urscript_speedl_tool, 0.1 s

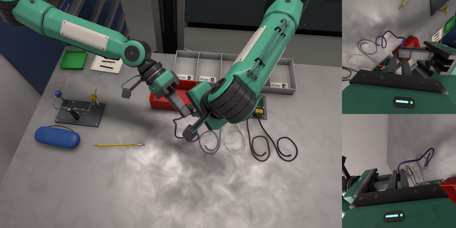R 18 572 317, 62 49 -61, -29 87 40, 9. L 42 567 323, -30 87 40, -53 -50 68, 14. Camera 744, -3 88 48, 100 4 0

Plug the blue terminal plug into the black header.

speedl(in_tool([0.000, 0.000, 0.000, 0.00, 0.00, 0.00]), a=5) # right
rq_move(255) # right
speedl(in_tool([0.000, 0.000, 0.000, 0.00, 0.00, 0.00]), a=5) # left
rq_move(255) # left
